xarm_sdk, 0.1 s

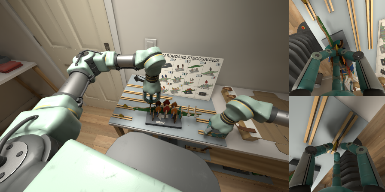R 420 -241 50, 0 1 -100, -99 -14 0, 24, tips 0 -20 147, 17 10 147, -17 10 147. L 432 112 166, 1 -2 -100, 95 30 0, 2, tips 0 11 146, 5 -6 144, -6 -6 144. Base. Camera 100 27 584, 62 23 -75, 35 -94 0
right.set_servo_cartesian([420.1, -241.2, 50.2, -179.8, 0.3, -81.7])
right.set_gripper_position(142)
right.move_thumb(0.0, -19.9, 146.8)
right.move_index(17.3, 10.2, 146.6)
right.move_middle(-17.0, 10.0, 146.6)
left.set_servo_cartesian([432.3, 111.8, 166.2, 179.9, 1.1, 107.7])
left.set_gripper_position(9)
left.move_thumb(0.0, 10.6, 146.1)
left.move_index(5.4, -5.5, 144.0)
left.move_middle(-5.7, -5.6, 143.9)
base.move(0.0, 0.0, 0.0)

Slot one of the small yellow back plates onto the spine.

right.set_servo_cartesian([420.1, -241.0, 50.1, -179.8, 0.3, -81.7])
right.set_gripper_position(144)
right.move_index(17.6, 10.3, 146.7)
right.move_middle(-16.8, 9.6, 146.1)
left.set_servo_cartesian([432.2, 112.0, 156.0, 179.9, 1.1, 107.7])
left.set_gripper_position(51)
left.move_thumb(0.0, -9.9, 133.7)
left.move_index(-12.2, 7.8, 129.0)
left.move_middle(12.0, 6.8, 129.1)
